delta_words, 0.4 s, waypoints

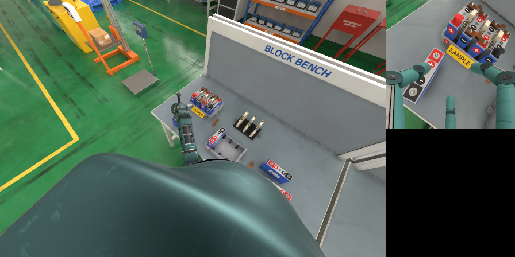R -50 704 537, 26 77 59, 85 11 -52, 81, tips 0 -49 153, 42 24 153, -43 25 153. Base. Camera 869, 0 87 49, 100 0 0

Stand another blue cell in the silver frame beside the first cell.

R left 30 down 3 away 24 tipaway 2 ccw 1 tipright 1 close 1t500501500i500500500m500500500 B500500500
